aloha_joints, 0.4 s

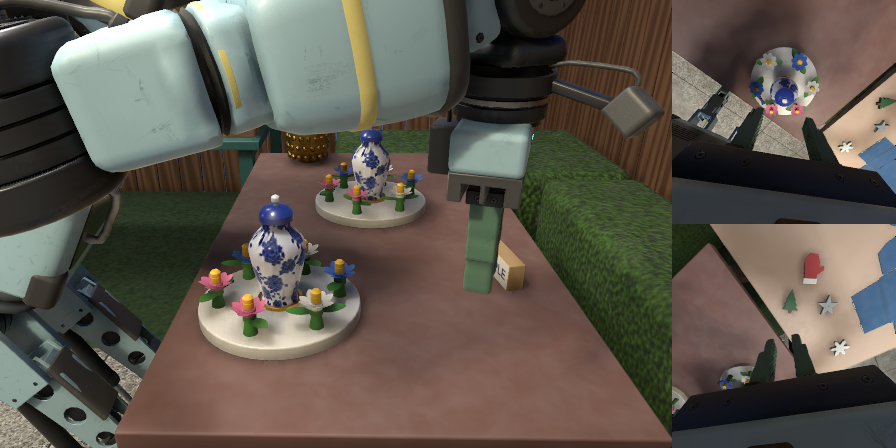R joints 124 74 -84 91 -88 103 45, 478 -500 254, 0 0 -100, -46 -89 0, 22. L joints 132 -10 -79 91 105 -98 123, 330 -137 307, 0 0 -100, 33 -94 0, 55. Torso joints 403. Base. Camera 322 -869 461, 10 91 -40, 99 -11 -1
[2.310, -0.179, -1.375, 1.586, 1.840, -1.709, 2.145, 0.50, 2.163, 1.288, -1.461, 1.593, -1.530, 1.796, 0.788, 0.20, 0.403, 0.000, 0.000, 0.000]

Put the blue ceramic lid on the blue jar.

done
